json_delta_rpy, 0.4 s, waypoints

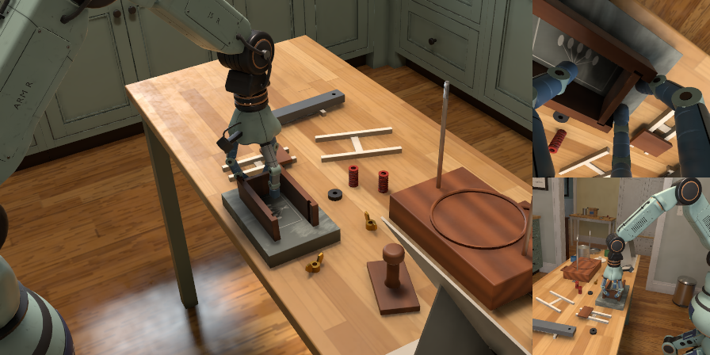R 433 218 65, -1 -6 -100, -20 98 -6, 53, tips 0 -58 147, 21 13 148, -18 11 147. Base. Camera 221 -783 779, 18 80 -57, 96 -27 -8

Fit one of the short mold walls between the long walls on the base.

{"arm": {"position": {"x": 1.9, "y": 4.7, "z": 26.7}, "rotation": {"roll": 0.5, "pitch": 0.5, "yaw": 3.3}, "grip": 0.33, "thumb": {"thumb_x": 0.0, "thumb_y": -0.8, "thumb_z": -0.1}, "index": {"index_x": -7.4, "index_y": -5.9, "index_z": -2.9}, "middle": {"middle_x": 0.2, "middle_y": 0.0, "middle_z": 0.0}}, "base": {"forward": 0.1, "left": 0.1, "turn_left": 0.0}}
